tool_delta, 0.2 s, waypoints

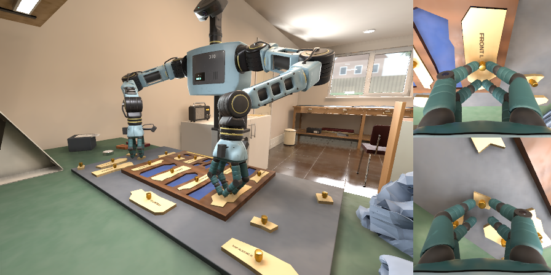R -314 243 816, 0 100 1, 20 1 -98, 21, tips 18 -18 131, 19 19 131, -19 18 131, -19 -18 131. L 53 233 452, -7 99 -11, 78 -1 -63, 9, tips 19 13 130, 19 -12 130, -19 -8 128, -19 7 129. Base. Camera 281, 0 20 98, 100 0 0

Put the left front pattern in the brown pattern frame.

R499500500500500500498t500503500i500497500m500498500r500502500 L500501500500500500491t500496499i500507497m500500500r500500500 B500500500
